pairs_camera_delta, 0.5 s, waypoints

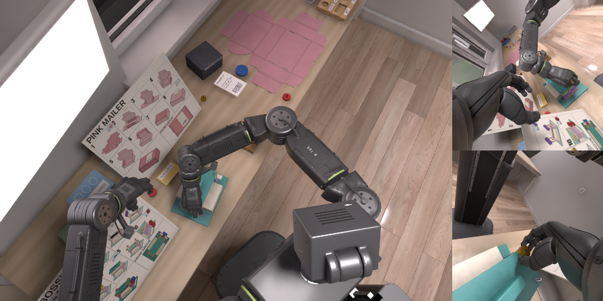R -95 188 1072, -1 44 90, 8 90 -43, 16, tips 13 26 104, 21 54 105, 5 55 105, -8 34 50, -18 33 44. L -229 130 865, -2 39 92, -49 80 -35, 40, tips 12 -13 104, 20 -66 105, 6 -66 105, -8 -34 55, -18 -33 50. Base. Camera 1178, 2 -38 -92

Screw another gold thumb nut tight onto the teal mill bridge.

R: position x=+1 y=+0 z=+0 rotation rx=-0.7 ry=+5.4 rz=+13.0 grip=-16 thumb thumb_x=+3 thumb_y=+28 thumb_z=-13 index index_x=-4 index_y=-16 index_z=-6 middle middle_x=+0 middle_y=-15 middle_z=-7 ring ring_x=+0 ring_y=+1 ring_z=-3 little little_x=+0 little_y=+1 little_z=-1 | L: position x=+0 y=+0 z=+0 rotation rx=-0.1 ry=-0.1 rz=+0.0 grip=-1 thumb thumb_x=+0 thumb_y=+1 thumb_z=+0 index index_x=+0 index_y=+0 index_z=+0 middle middle_x=+0 middle_y=+0 middle_z=+0 ring ring_x=+0 ring_y=+0 ring_z=+0 little little_x=+0 little_y=+0 little_z=+0 | base forward=+0 left=+0 turn_left=+0.0
